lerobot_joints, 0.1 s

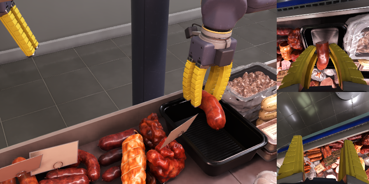R joints 69 51 -75 97 112 -109 80, 593 -346 228, 0 0 -100, 0 100 0, 110. L joints 54 27 -70 92 89 -105 121, 603 109 110, 10 -8 -99, -48 87 -12, 38. Camera 1219 -41 587, -80 0 -60, 0 100 0
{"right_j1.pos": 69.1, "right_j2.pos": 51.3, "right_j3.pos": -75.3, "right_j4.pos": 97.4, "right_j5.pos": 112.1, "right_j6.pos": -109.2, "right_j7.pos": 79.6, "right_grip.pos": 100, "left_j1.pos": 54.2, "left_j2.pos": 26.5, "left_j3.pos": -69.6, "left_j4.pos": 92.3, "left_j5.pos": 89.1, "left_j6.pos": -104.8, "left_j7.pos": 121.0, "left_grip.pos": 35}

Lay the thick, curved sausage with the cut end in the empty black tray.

{"right_j1.pos": 69.1, "right_j2.pos": 51.3, "right_j3.pos": -75.3, "right_j4.pos": 97.4, "right_j5.pos": 112.1, "right_j6.pos": -109.2, "right_j7.pos": 79.6, "right_grip.pos": 100, "left_j1.pos": 50.7, "left_j2.pos": 25.0, "left_j3.pos": -69.3, "left_j4.pos": 87.6, "left_j5.pos": 83.0, "left_j6.pos": -99.7, "left_j7.pos": 115.9, "left_grip.pos": 32}
